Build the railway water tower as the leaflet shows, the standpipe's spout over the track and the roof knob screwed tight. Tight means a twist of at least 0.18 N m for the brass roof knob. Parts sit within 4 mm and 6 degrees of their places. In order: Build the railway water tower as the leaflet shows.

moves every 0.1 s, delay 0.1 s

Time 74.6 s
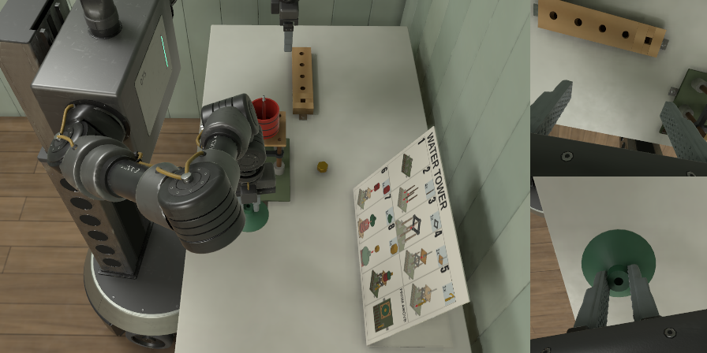C556 R491756409500600499599500511021e477667350 L515755540500600500499500400095e494668595

R506469559e513473551
R506471558e510476552
R506473559e508479553
R506475559
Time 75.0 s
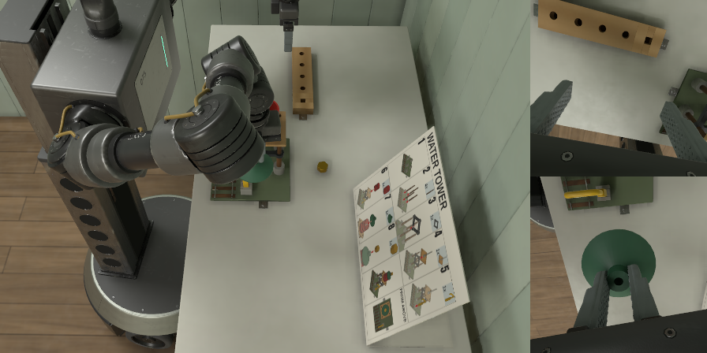C556 R493744432500600500599500511021e483655372 L515755540500600500499500400095e494668595

R507476560
R507479560
R507482561
R506488558e498494556
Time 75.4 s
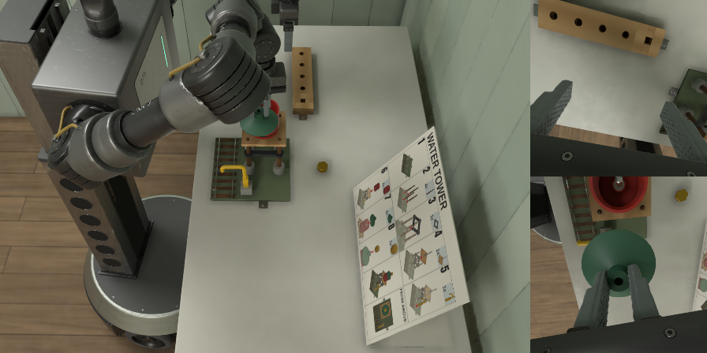C556 R496735457500600500599501511021e486649394 L515755540500600500499500400095e494668595

R505495553e497497551
R504504536
R503510520
R502508506
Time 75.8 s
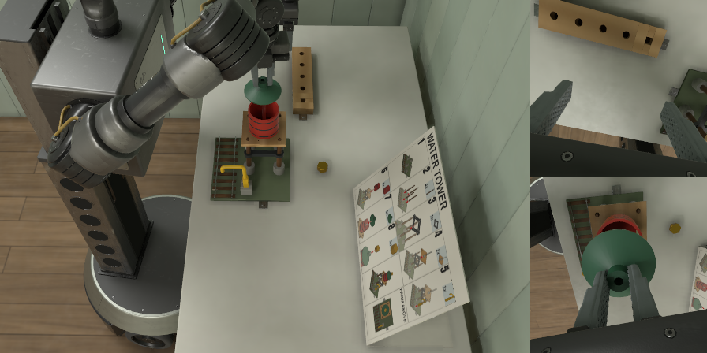C556 R499734476500600500599500511021e485648415 L515755540500600500499500400095e494668595

hold
hold
R499500500
hold
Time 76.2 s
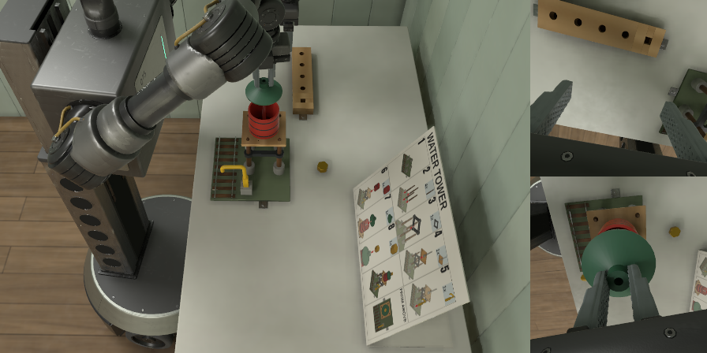C556 R499735477500600500599500511021e486650416 L515755540500600500499500400095e494668595

R500505500
R499513501499501500500
R499520501
R499521501499500500500
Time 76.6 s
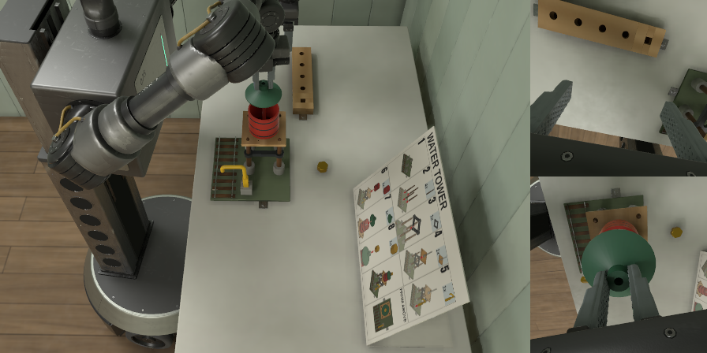C556 R499739477500600499599500510021e488651417 L515755540500600500499500400095e494668595

R500521500
R500519500
R500518499
R499516499
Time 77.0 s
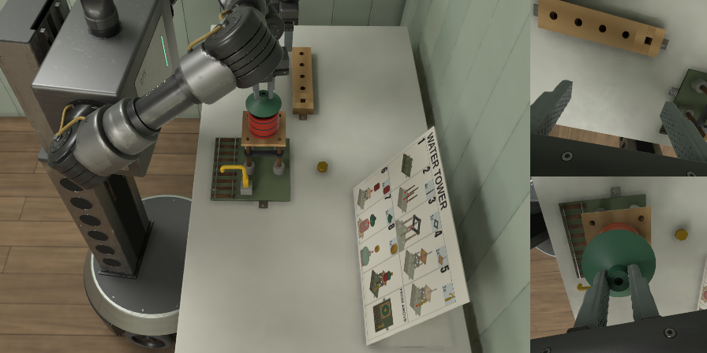C556 R499747478500600499599500511021e491656419 L515755540500600500499500400095e494668595

R499512500
hold
hold
hold
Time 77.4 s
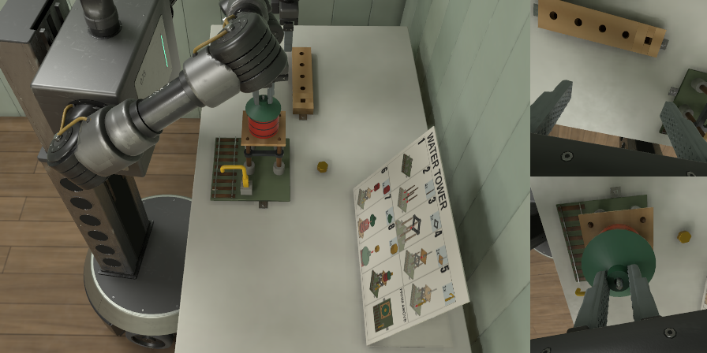C556 R499751478500600499599500511021e493659420 L515755540500600500499500400095e494668595

R500502499500500500520
hold
hold
hold
R500499500
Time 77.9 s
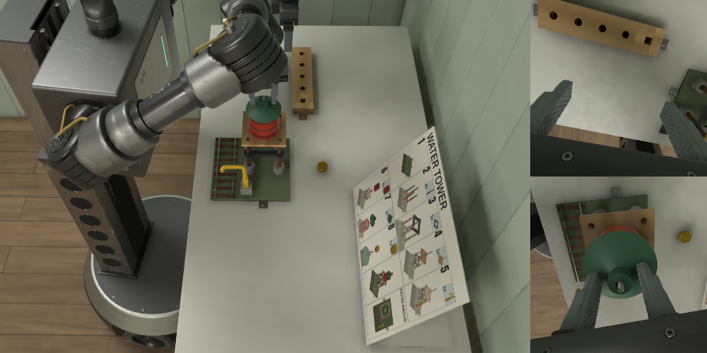C556 R499752477500600499599500511041e493660419 L515755540500600500499500400095e494668595

hold
R500495500
R501487500
R505481495500495500508e491485494
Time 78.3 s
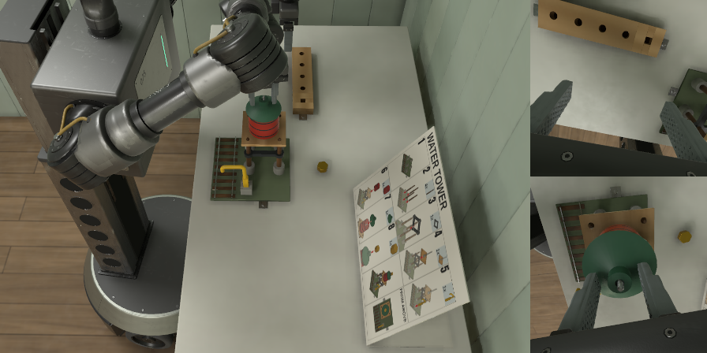C556 R499751477500600499599500511041e493659419 L515755540500600500499500400095e494668595

R514480484500486500500
R525488475500476500514
R534503473500467500500
R537519478500461501504
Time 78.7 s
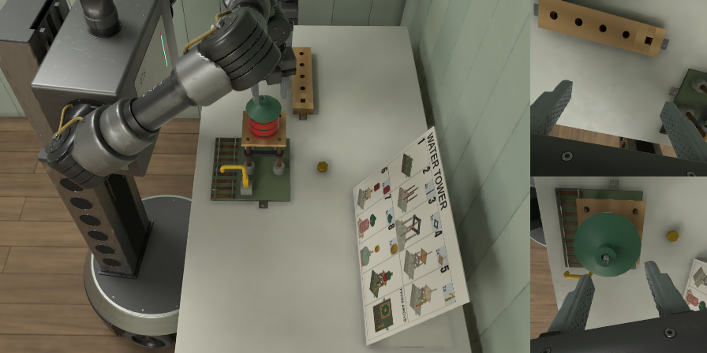C556 R504744472500600499596500529055e490654414 L515755540500600500499500400095e494668595

R535529485500457500500e508512499
R531534492500456500500e509515506
R526536496500456500500e510517511
R523537499500456500504e510519513
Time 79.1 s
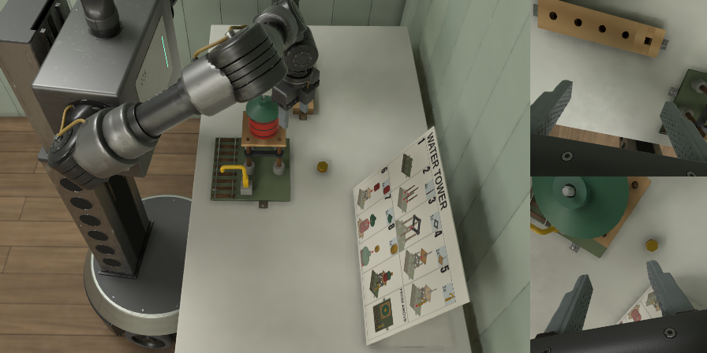C556 R518754465499600499564501577059e493658413 L515755540500600500499500400095e494668595

R521538501501456499500
R520539503501456499500e514529511
R519540504501456499500e517537508
R518542505500456499500e518544507
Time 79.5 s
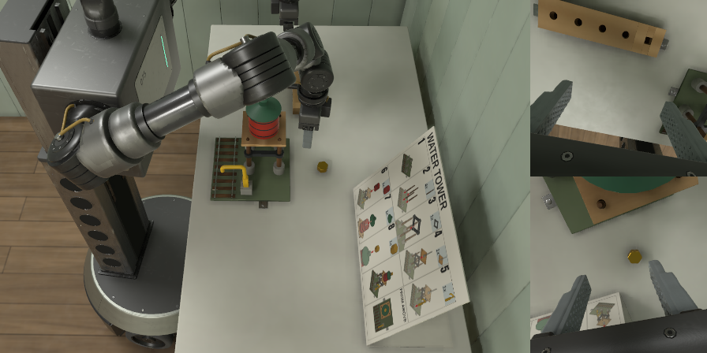C556 R527770465500600500507500600063e498668418 L515755540500600500499500400095e494668595

R518544506500456499500e517550507
R517547507500457500500e514552509
R515550508501460500500e511554511
R512545508501468499500e507548510
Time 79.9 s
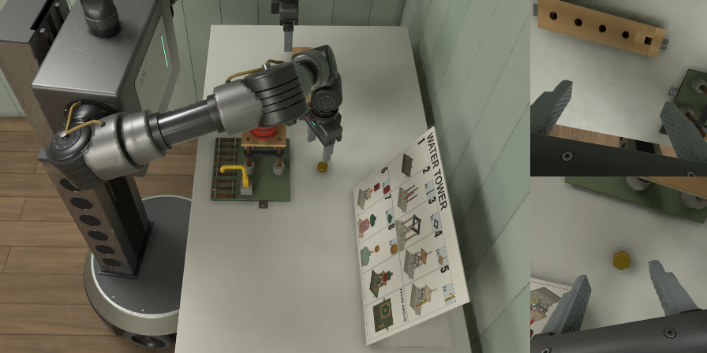C556 R535788467500600500448500585063e505687421 L515755540500600500499500400095e494668595

R507534506500479499500e504536506
R503521503500489499500e502523503
R500509501
hold
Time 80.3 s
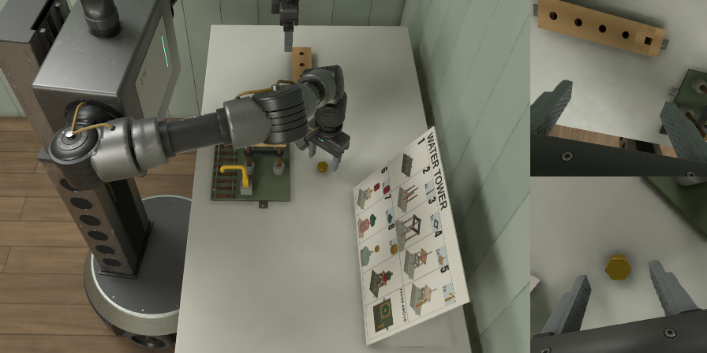C556 R538802469500600500423500564063e507703424 L515755540500600500499500400095e494668595

R500500500500500500500
hold
hold
R500505500500500500489
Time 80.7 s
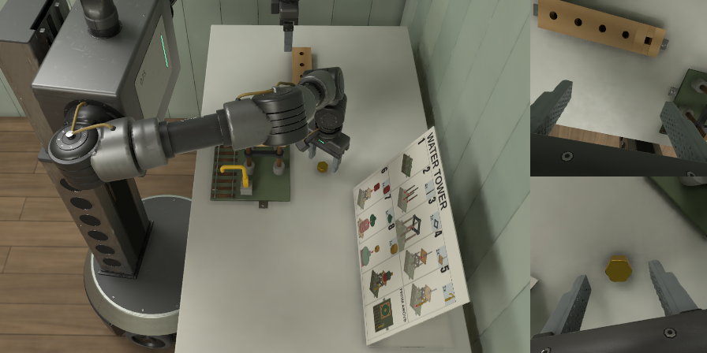C556 R539803469500600500422500563063e507703424 L515755540500600500499500400095e494668595

R500510500e501511500
R500513500e501515500
R500512500e501511501
R500508500
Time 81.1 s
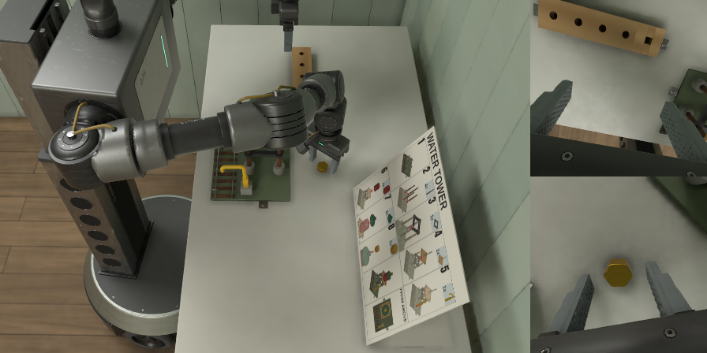C556 R539806469500600500422500563052e507707424 L515755540500600500499500400095e494668595

R499503500500499500460
R499501500500499500460
R500501500500500500462
hold
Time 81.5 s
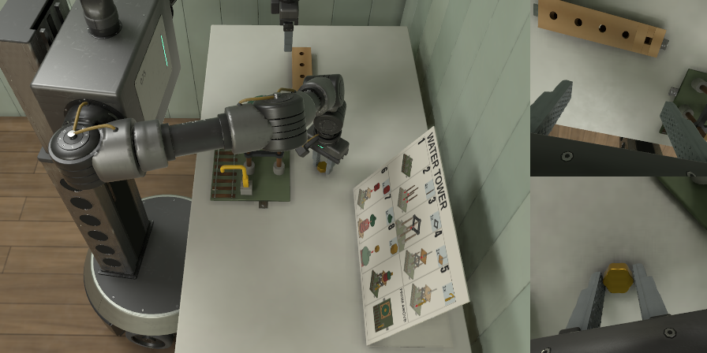C556 R538808469500600500422500562029e507708425 L515755540500600500499500400095e494668595

hold
R500493500500498500500
R498482499500494500500
R495466498500484500500
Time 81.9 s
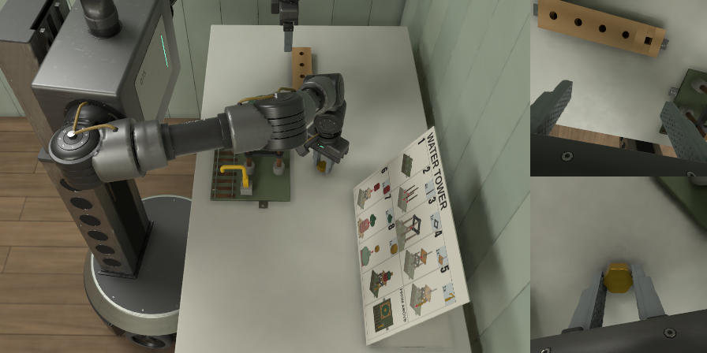C556 R539807469500600500421500561028e507708425 L515755540500600500499500400095e494668595

R490454498500474500500
R486447498500466500500
R484448498500461500500
R484451499500459501500
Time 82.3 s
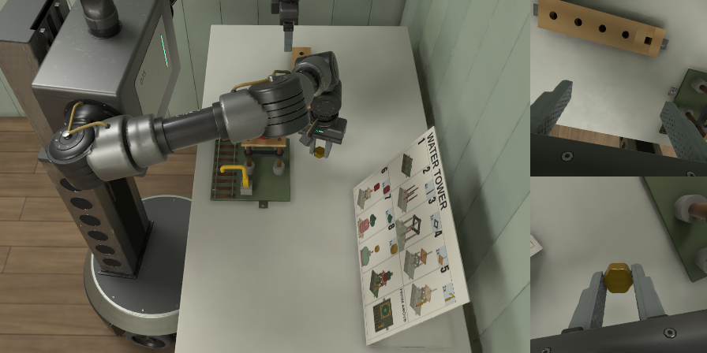C556 R534788468501600500404501526028e506693421 L515755540500600500499500400095e494668595

R483454499500458501500
R482457500500458501500
R482458500500458500500
R481459501500458500500
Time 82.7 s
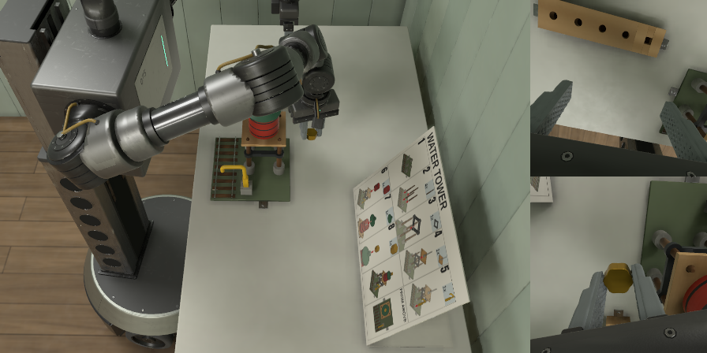C556 R527770468500600500405500468028e501674418 L515755540500600500499500400095e494668595

R480460502500459501500
R478461503500459501500
R476461504500459500500
R471460506500459500500
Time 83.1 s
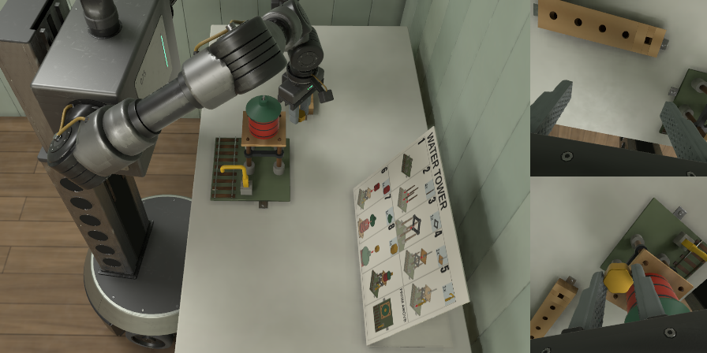C556 R519754469500600500440500420028e493658417 L515755540500600500499500400095e494668595

R467462509499460500500
R462471513499464501500
R462484516500470501500
R472498514500479501500e488491510
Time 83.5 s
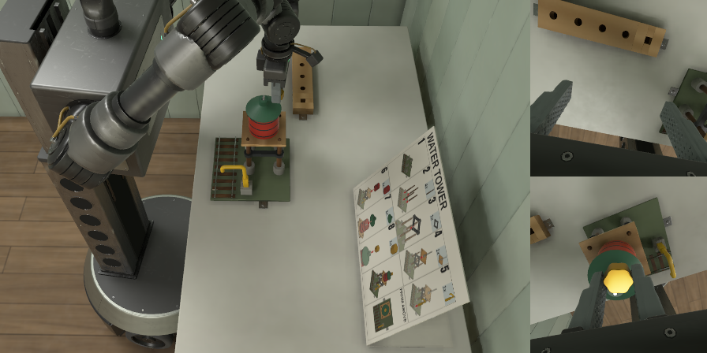C556 R505740474500600500489500401028e482645418 L515755540500600500499500400095e494668595

R484507509500488501500
R493507504500495501500
hold
hold
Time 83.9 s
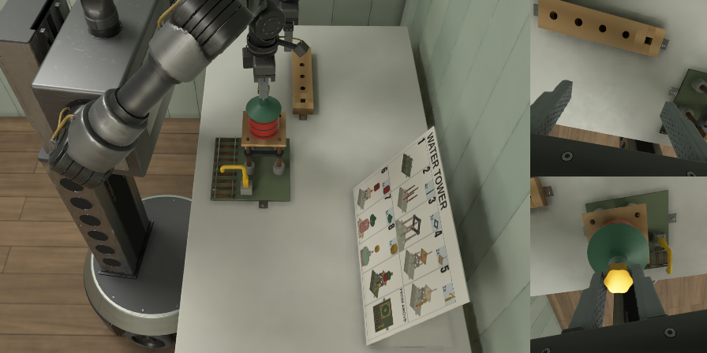C556 R499742477499600500506500400028e479643421 L515755540500600500499500400095e494668595

hold
hold
R501503500500500499500
R501506500500500498500
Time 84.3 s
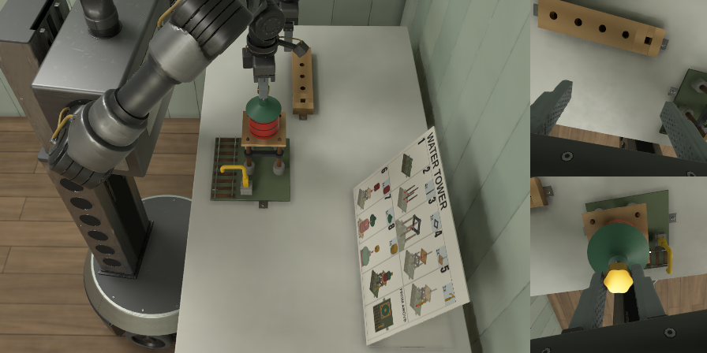C556 R499742477500600500506500400028e479643421 L515755540500600500499500400095e494668595

R500508500
R499507500
R499506500
R500505499500504500500
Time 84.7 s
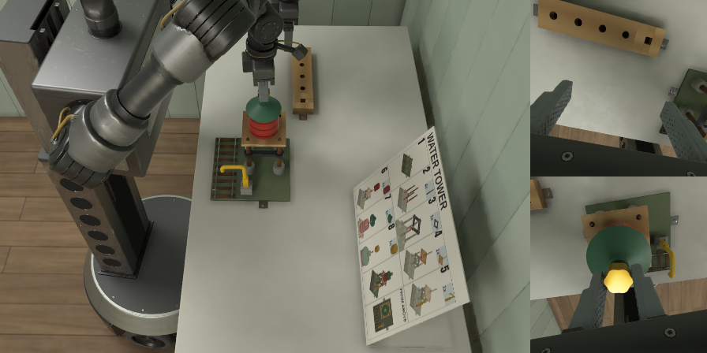C556 R499745477501600500506500400028e480644422 L515755540500600500499500400095e494668595

R500503499501524500500
R500501500501546500500
R500501500501559500500
R501501500501560500500
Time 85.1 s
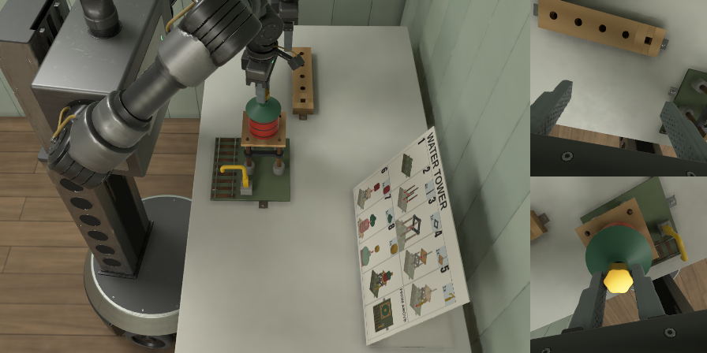C556 R499746477501600500464500407028e482646421 L515755540500600500499500400095e494668595

R500501500501560499500
R500501500501561499500e508509496
R500501500501561499500
R501501500501561499500
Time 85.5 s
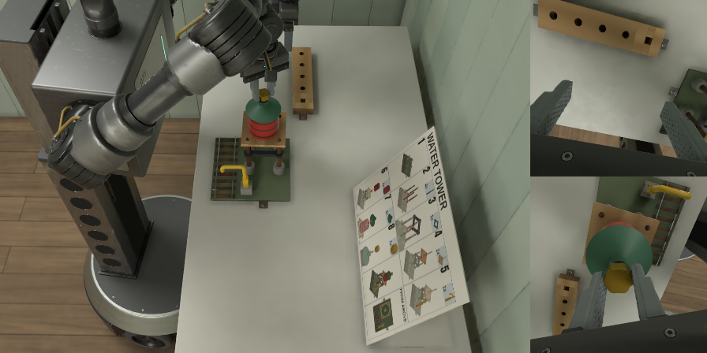C556 R499746477501600499406500467028e486650420 L515755540500600500499500400095e494668595

R501501500501561499500
R501501500501562499500e508510496
R500501500501562499500
R500501500501561499500
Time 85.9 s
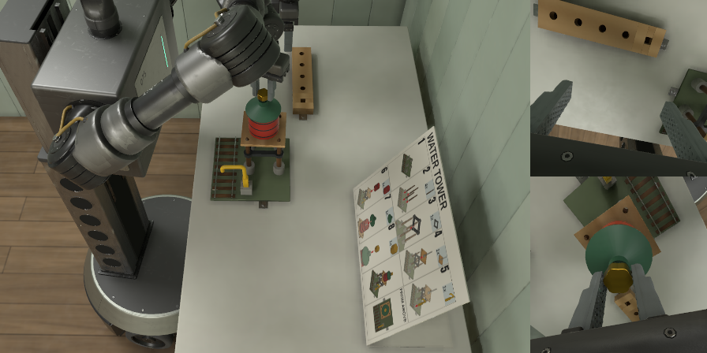C556 R499746477500600500413501550028e490654418 L515755540500600500499500400095e494668595

R500501500501561500500
R500501500501561500500e507509499
R500501500500561500500
R500501500500561500500e500500501
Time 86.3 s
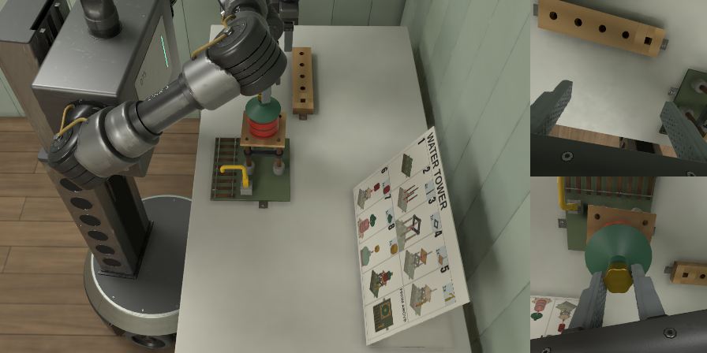C556 R499746477501600500482500598028e493659417 L515755540500600500499500400095e494668595

R500501500501561500500
R499501500501561500500e500501499
R500501500501560500500e499498500
R500501500501560500500
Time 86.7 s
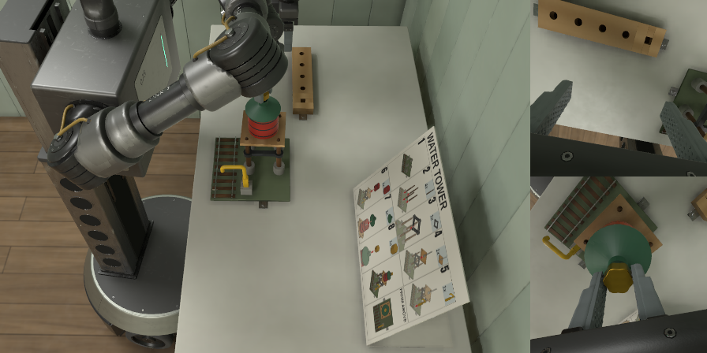C556 R499746477500600500563500578028e493659417 L515755540500600500499500400095e494668595

R500501500501561500500e501501499
R500501500501561500500e499499500
R500501500500561499500
R500501500500561499500e500501500
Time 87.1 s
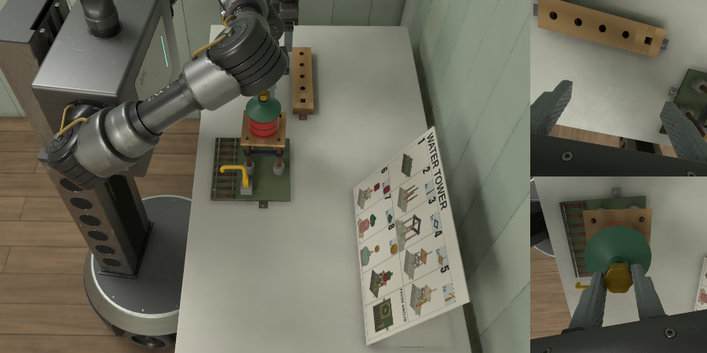C556 R499746477500600500600500502028e493659417 L515755540500600500499500400095e494668595

R501501500501560500500e499499500
R501501500501557500500
R500501500500537499500
hold
